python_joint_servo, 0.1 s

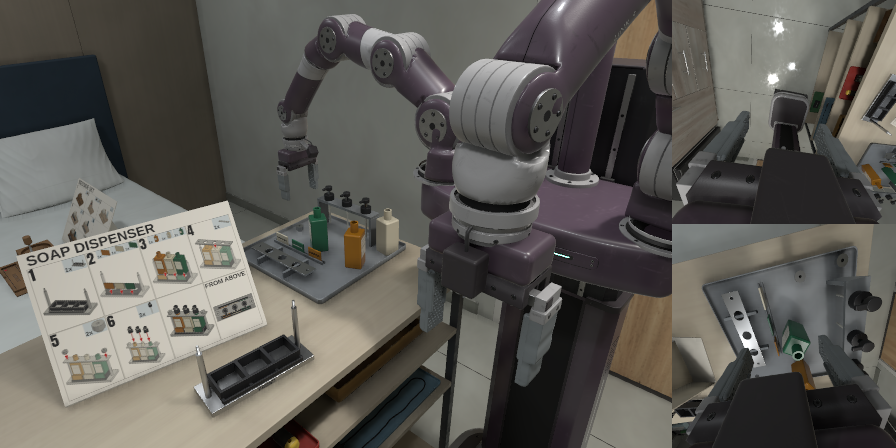R joints 91 52 14 74 0 41 -2, 53 -674 188, 0 1 -100, -100 -2 0, 94. L joints -9 25 3 98 0 55 9, 466 122 384, 0 0 -100, 0 -100 0, 94. Torso joints 842. Base. Camera 795 290 692, -60 -66 -45, -73 69 -4
right.servo_j([1.585, 0.908, 0.238, 1.289, -0.004, 0.717, -0.034])
right.gripper.move(0.094)
left.servo_j([-0.157, 0.430, 0.048, 1.705, 0.002, 0.960, 0.155])
left.gripper.move(0.094)
torso.move(0.842)
base.move(0.000, 0.000, 0.000)

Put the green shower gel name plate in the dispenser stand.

right.servo_j([1.586, 0.928, 0.238, 1.275, -0.002, 0.709, -0.032])
